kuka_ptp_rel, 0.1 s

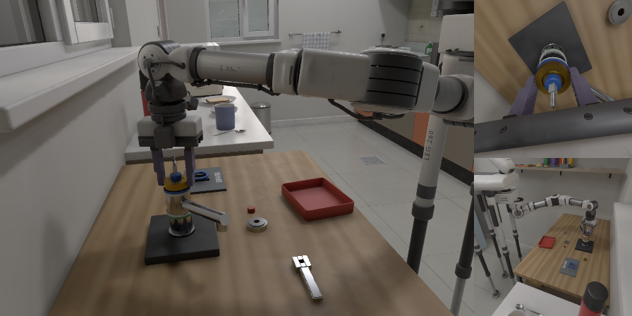R joints -17 104 92 66 76 94 -104, 845 -179 136, 0 0 -100, -82 57 0, 48. Torso joints 614. Base. Camera 1010 450 413, -40 -85 -35, -89 44 -5

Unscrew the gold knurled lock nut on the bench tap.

PTP_REL {A1 0.06, A2 0.48, A3 0.77, A4 -0.06, A5 -0.76, A6 -0.43, A7 -11.76}
GRIP(35.8)
